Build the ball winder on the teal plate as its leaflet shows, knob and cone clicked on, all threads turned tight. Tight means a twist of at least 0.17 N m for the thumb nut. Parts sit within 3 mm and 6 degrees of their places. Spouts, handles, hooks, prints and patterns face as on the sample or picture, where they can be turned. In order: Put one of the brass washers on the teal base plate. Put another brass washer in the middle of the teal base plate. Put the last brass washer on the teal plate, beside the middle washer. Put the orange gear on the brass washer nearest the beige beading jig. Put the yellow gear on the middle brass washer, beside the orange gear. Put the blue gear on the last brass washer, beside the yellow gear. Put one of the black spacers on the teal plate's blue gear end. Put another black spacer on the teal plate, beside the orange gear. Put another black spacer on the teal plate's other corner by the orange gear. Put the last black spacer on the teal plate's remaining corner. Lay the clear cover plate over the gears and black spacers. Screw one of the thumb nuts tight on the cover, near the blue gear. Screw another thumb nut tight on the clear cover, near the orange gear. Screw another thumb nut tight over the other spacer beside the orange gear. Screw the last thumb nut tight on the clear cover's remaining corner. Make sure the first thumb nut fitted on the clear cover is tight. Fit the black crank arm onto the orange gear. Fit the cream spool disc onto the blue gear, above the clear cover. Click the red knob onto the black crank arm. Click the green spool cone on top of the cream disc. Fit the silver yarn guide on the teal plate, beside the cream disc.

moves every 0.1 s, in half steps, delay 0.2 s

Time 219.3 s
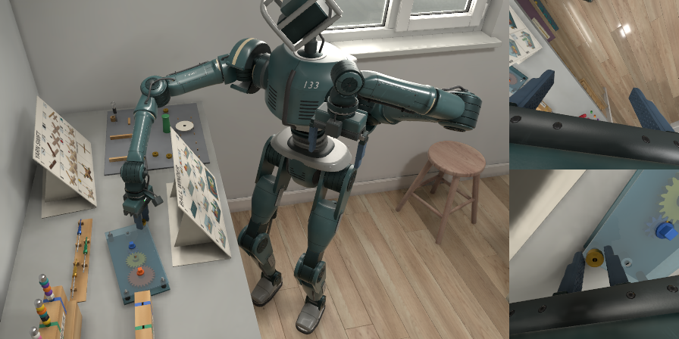C538 R410780528500600501476501403030e420693594 L551676484500600501585500447110e622644491

R500500500500500500470
hold
hold
R500500502
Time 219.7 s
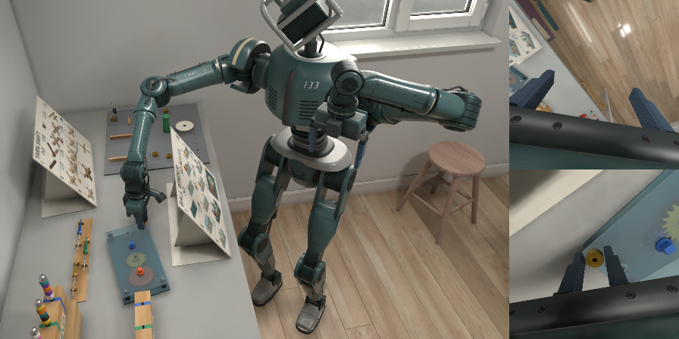C538 R410780528500600501489501401025e420693594 L551676484500600501585500447110e622644491

R500500502502508500500
R500500502502546500500
R500500502500588500500
R500500502500612500500e499498496
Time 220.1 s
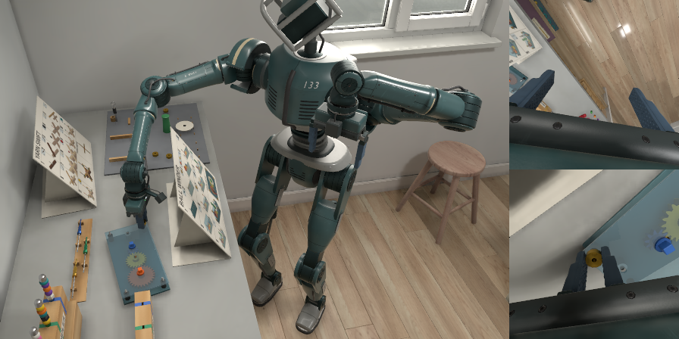C538 R410780527500600501487501401022e420693594 L551676484500600501585500447110e622644491

R500500502502616500500
R500500502500616500500
R500500502500616500500
R500502502502616500500
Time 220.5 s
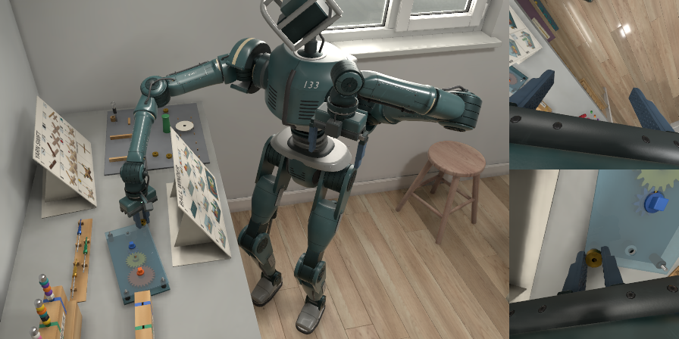C538 R410780527500600501425501433022e420693593 L551676484500600501585500447110e622644491

R501502504502616500500
R501502504500616500500e498496502
R501502504500616500500
R501502504502616500500
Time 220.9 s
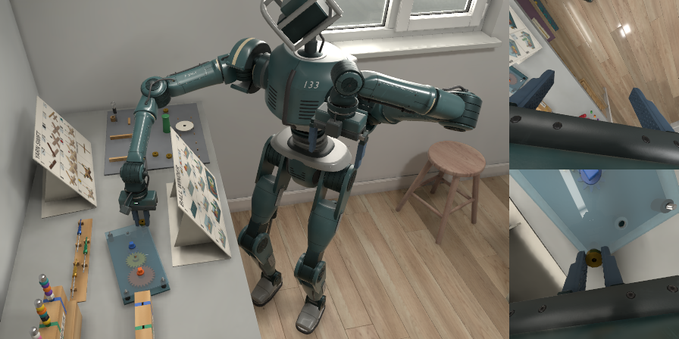C538 R410780527500600501401500510022e421694594 L551676484500600501585500447110e622644491

R500502502502616498500
R502502502502616500500
R502502502500616500500
R502502502500616500500
